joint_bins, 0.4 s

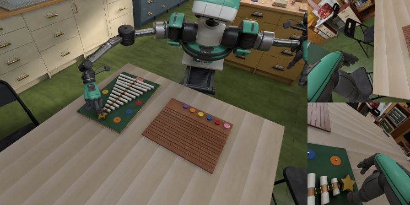R joints 106 65 -98 52 136 -57 -65, 654 -481 72, 13 9 -99, 79 59 16, 62, tips 16 7 126, 20 92 128, 5 77 123, -10 40 66, -22 39 60. L joints 116 86 -58 119 86 -99 40, 454 366 318, 0 0 -100, -98 -18 0, 96, tips 15 12 123, 21 -106 124, 4 -106 125, -13 -107 122, -28 -104 102. Torso joints 128. Base. Camera 1214 -52 760, -69 -17 -70, -26 97 2

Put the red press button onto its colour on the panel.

128 128 128 128 128 128 128 255 128 127 127 130 133 127 127 132 127 128 128 128 128 128 128 128 128 128 128 128 128 128 255 128 128 128 128 128 128 128 128 128 128 128 128 128 128 128 128 128 128 128
